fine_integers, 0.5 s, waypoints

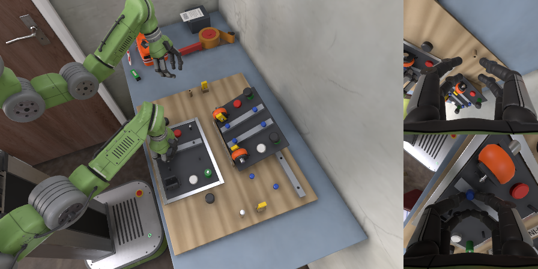R 421 13 55, 0 0 -100, 73 69 0, 13, tips 18 -15 146, 18 14 145, -18 6 142, -18 -7 143. L 552 300 167, 20 -24 -95, 78 62 0, 31, tips 18 23 146, 18 -24 147, -18 -23 147, -18 23 147. Base. Camera 468 -405 856, 11 48 -87, 93 -35 -8
42076,1283,5526,12401,28853,46,1271,1838,-1494,14559,1842,1377,14486,-1842,572,14220,-1842,-654,14270,55168,29957,16694,12354,25670,-1910,3058,1817,2301,14631,1842,-2357,14656,-1842,-2308,14659,-1842,2326,14661,0,0,0

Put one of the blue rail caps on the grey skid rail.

42084,1279,5528,12401,28852,47,1870,1887,-1837,14595,1842,1713,14553,-1842,865,14283,-1842,-941,14325,55182,29943,16727,12352,25667,-1905,3027,1818,2254,14655,1842,-2319,14680,-1842,-2253,14680,-1842,2270,14674,-9,1,1
